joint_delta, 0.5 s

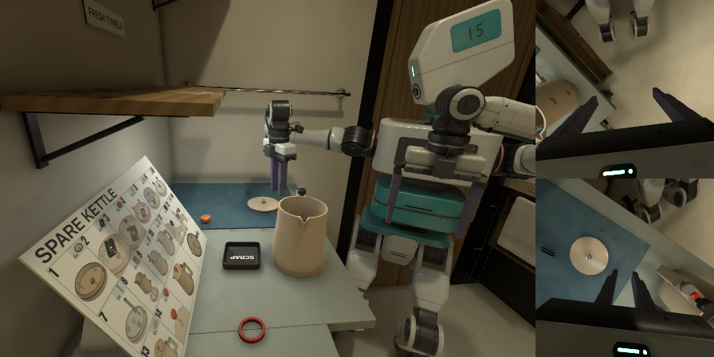R joints 138 96 -112 120 102 -115 65, 291 -439 924, -4 3 -100, 60 80 0, 32. L joints 109 3 -84 75 -73 101 -106, 439 -37 981, 0 0 -100, 0 100 0, 128. Torso joints 246. Base. Camera 1043 -164 1261, -86 -36 -35, -40 91 5

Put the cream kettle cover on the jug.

R180618775449501497422500 L502499501497501502498500 T498
